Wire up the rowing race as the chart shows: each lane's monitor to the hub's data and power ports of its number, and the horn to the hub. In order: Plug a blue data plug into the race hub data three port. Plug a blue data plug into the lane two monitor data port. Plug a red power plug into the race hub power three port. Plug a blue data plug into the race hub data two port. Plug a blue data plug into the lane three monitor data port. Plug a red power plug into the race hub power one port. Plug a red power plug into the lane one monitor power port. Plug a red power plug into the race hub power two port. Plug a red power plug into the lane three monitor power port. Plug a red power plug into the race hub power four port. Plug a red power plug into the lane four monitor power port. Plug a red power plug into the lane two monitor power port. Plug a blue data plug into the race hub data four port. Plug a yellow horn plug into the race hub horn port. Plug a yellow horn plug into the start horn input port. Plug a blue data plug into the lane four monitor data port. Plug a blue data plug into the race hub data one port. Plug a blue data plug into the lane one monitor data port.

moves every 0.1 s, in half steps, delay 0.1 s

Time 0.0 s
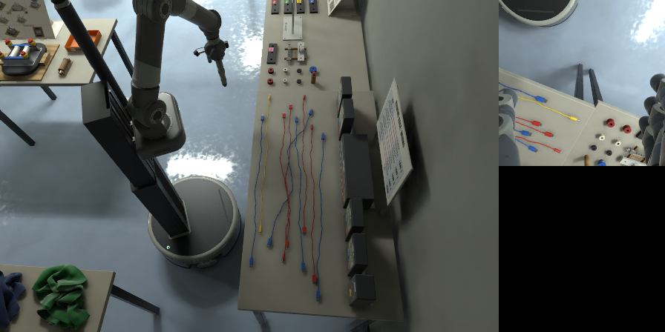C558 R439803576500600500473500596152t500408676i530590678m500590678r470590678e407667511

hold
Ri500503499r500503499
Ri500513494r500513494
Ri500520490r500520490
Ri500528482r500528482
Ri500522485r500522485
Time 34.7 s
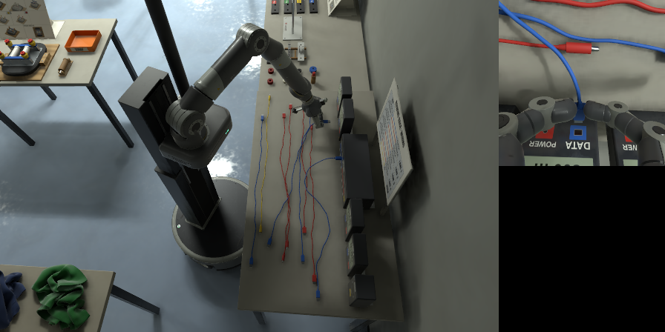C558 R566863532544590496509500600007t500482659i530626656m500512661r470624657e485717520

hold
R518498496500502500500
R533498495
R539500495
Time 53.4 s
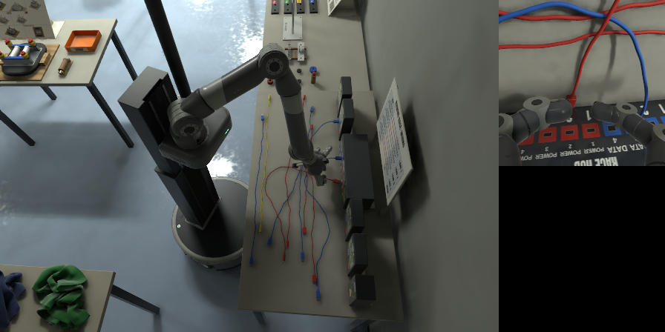C558 R560865453545589506513487598020t500477658i530625657m500521660r470625656e504715484

R515548495
R504536498e511540510
R498522501e506528513
R500512500e503514505
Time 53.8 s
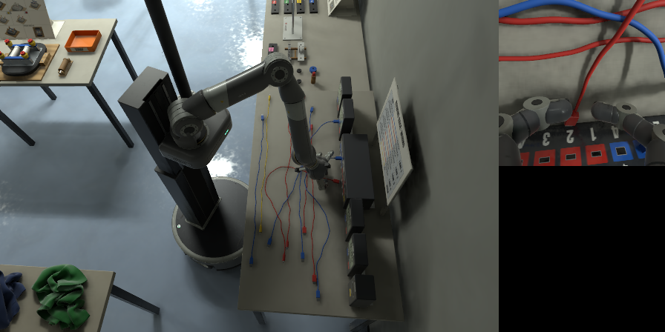C558 R562874453545589506513487598020t500477658i530625657m500521660r470625656e507723485

Re501506502
hold
hold
Rt500504501m500496501
Rt500505501
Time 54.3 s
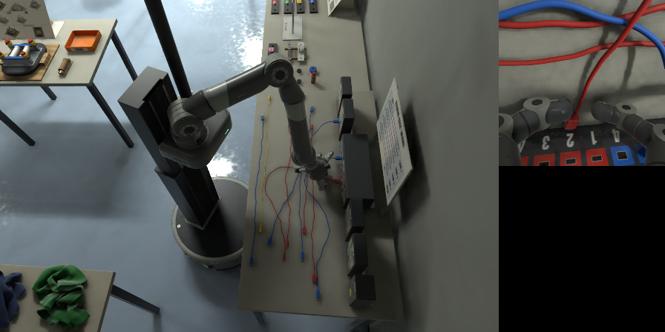C558 R562874452545589506513488598020t500478657i530625657m500521660r470625656e507724485

Rm500495500
Rt500504500m500494499
Rt500503500m500494500
Rt500503500m500495500
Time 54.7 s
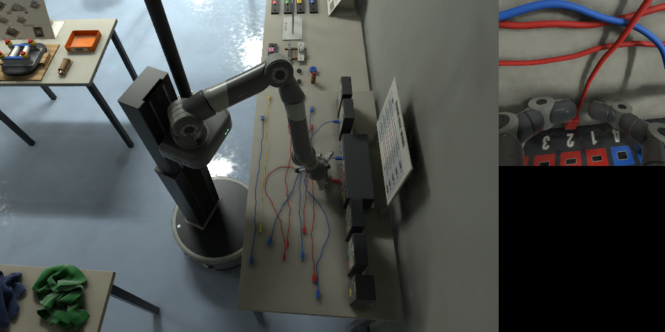C558 R562874452545589505513488598009t500483658i530625657m500514660r470625656e507724485

Rt500503500m500495500
Rt500504500m500495500
Rt500504500m500496500
Rt500504500
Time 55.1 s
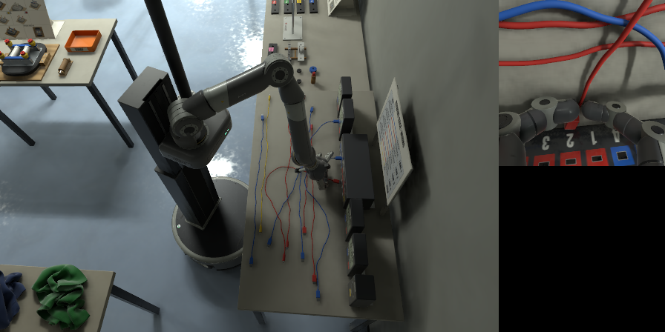C558 R562874452545589506513487598000t500486658i530625657m500509660r470625656e507724485

Rt500504500
R500490500t500501499i500499501m500497498r500498501
R496480497t500502498i500495504m500494497r500493506
R486484484i500493506r500493506
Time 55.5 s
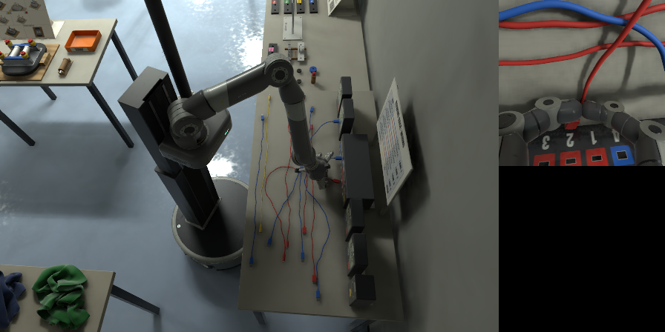C558 R562873452545589506513487598000t500488658i530625657m500508660r470624658e506722485

R474494468i500493506r500492506
R466500456i500492506r500492506
R464500453i500492506r500492506
R469500457t500503498i500493505m500494497r500492505
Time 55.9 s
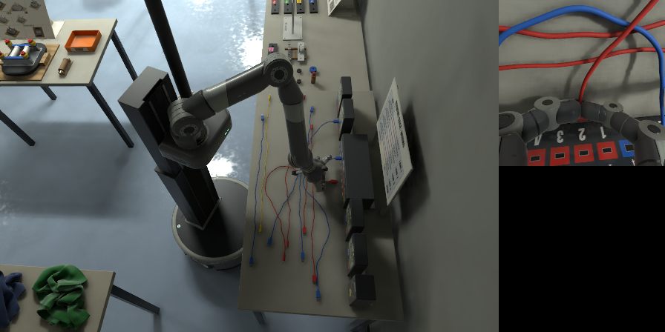C558 R556871445545589506513487598000t500488658i530615665m500507660r470617663e507721480

R476500467i500492505r500492505
R488500484r500492505
Ri500494503r500493504
Ri500494503r500493504
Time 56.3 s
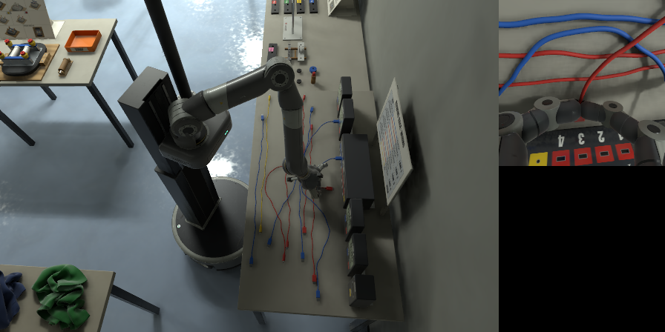C558 R552871439545589506513487598000t500488658i530607670m500507660r470607670e508721477

Ri500494503r500494503
hold
Rt500502498i500499501m500496497r500500501
Rt500498499i500508496m500502498r500509495
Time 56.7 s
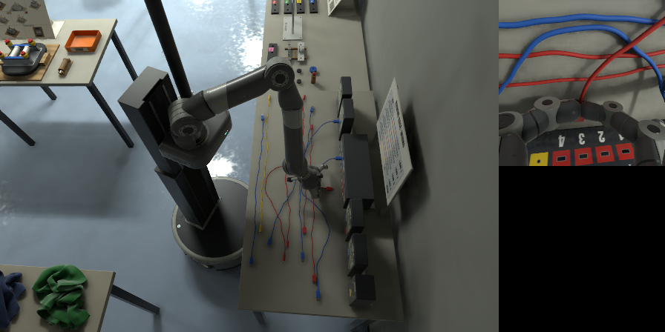C558 R552871439545589506513487598000t500488658i530601673m500507660r470601673e508721477

Rt500492500i500516490m500510500r500519488
Rt500490500i500519486m500514500r500522485
Ri500515489r500515489
Ri500510492r500508493
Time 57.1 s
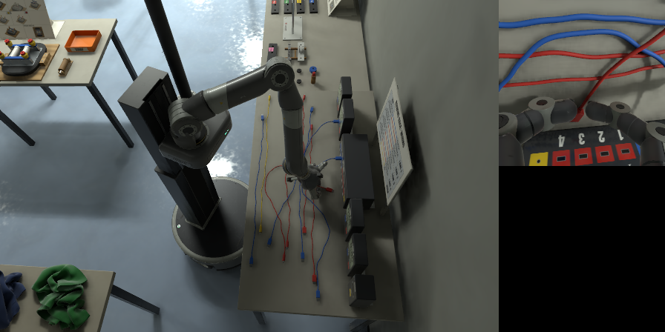C558 R552871439545589506513487598015t500480658i530620661m500518660r470623659e508721477

Rr500502498
Rr500502498
Rr500503497
Ri500502498
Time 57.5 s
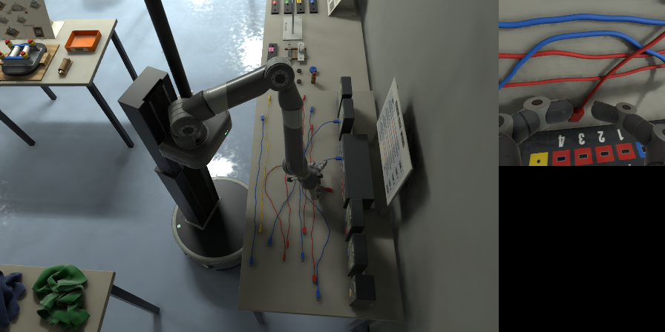C558 R552871439545589506513487598020t500477657i530623658m500521660r470622659e508721477

R498494501
R498482501r500504496
R500468500
R500460500
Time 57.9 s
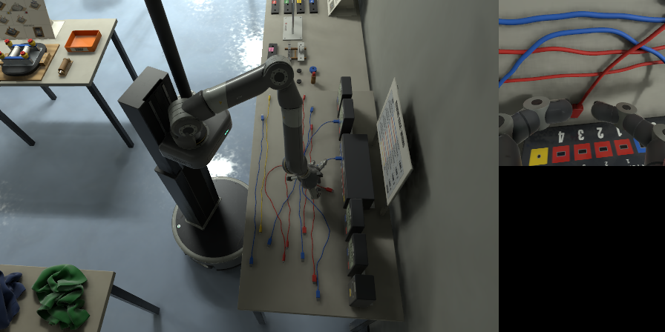C558 R552867440545589505513488598020t500477657i530623659m500521660r470622659e506717477

R500464500e486468504
R500480500
hold
hold
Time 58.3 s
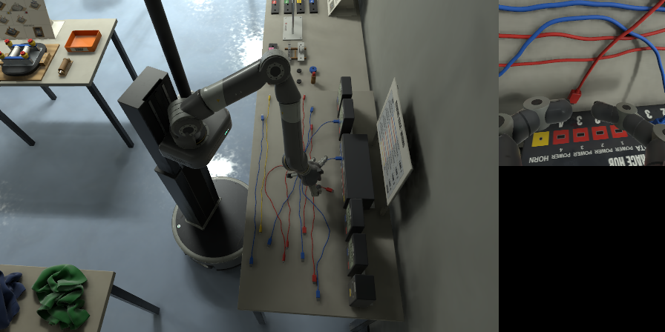C558 R552863440545589506513487598020t500477657i530623659m500521660r470622659e505713478

hold
R503500501500506500500
R508498503500514500500
R511498506500520500500
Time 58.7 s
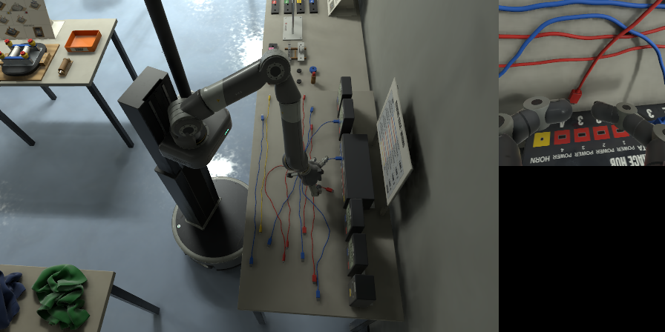C558 R553863440545589503518487598020t500477657i530623659m500521660r470622659e504713479

R511496506498522501500
R511496506498522501500
R510498506499520498500
R507500506499516498500
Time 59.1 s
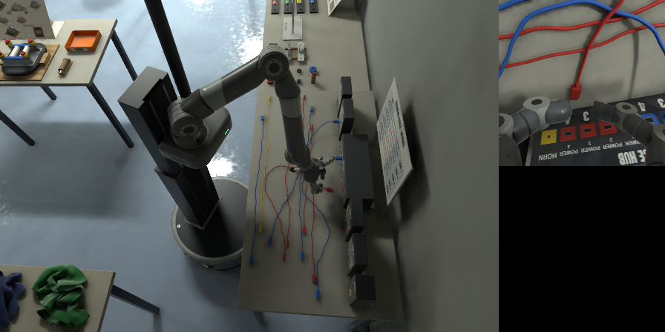C558 R555862441545589495534488593020t500477657i530623659m500521660r470622659e503712483

R505500502500512500500
hold
R500500500500502500500
hold
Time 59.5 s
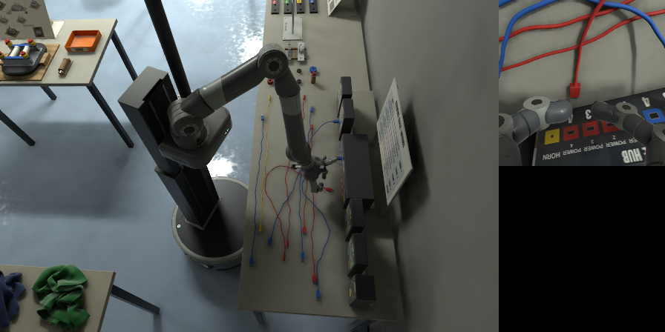C558 R556862441545589493539488591020t500477657i530623659m500521660r470622659e503712484

hold
R510518493
R521538488
R524542489
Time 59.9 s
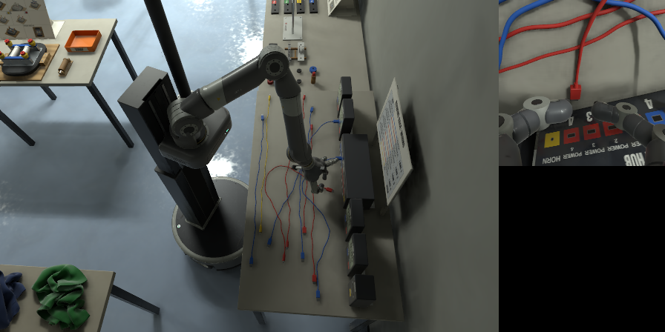C558 R558866440545589493539488591020t500477657i530623659m500521660r470622659e505716483

R516538492
R505530497i500503497
R502522499i500503497
R502514499i500504496
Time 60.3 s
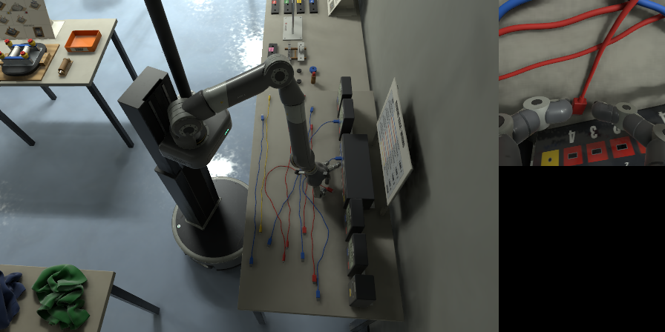C558 R560873439545589493539487591020t500477657i530624658m500521660r470622659e507722481

R500510500498500501500i500504496
Ri500504496
hold
hold
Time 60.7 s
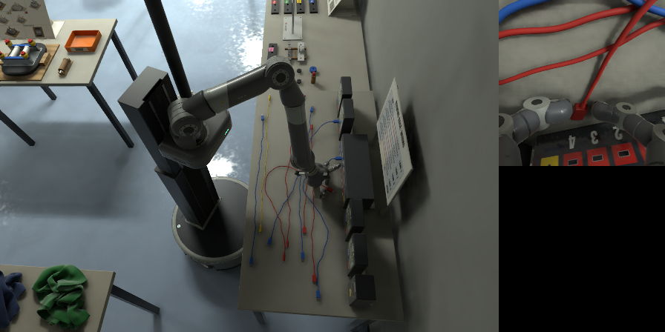C558 R561874439545589493539488591020t500477657i530626656m500521660r470622659e508724482

R494480501t500499501i500502497
R486458502e484460512
R482438509500504500500i500502496
R483436515500510500500i500503497
